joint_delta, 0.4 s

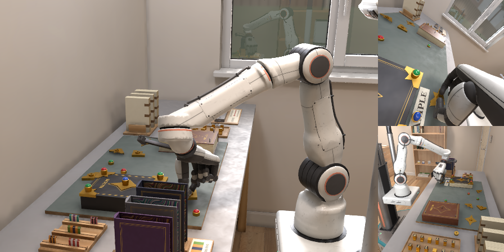R joints -26 7 109 -64 114 103, 453 67 831, -2 -3 -100, -32 -95 4, 3, tips 24 47 155, 26 79 157, 9 63 95, -14 59 84, -31 58 76. Torso joints 301. Base. Camera 297 1259 1423, 13 -95 -30, -99 -14 1

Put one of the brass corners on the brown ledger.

R531432523458495406497t501509496i502491496m500500496r500501496l500501497 B500500500
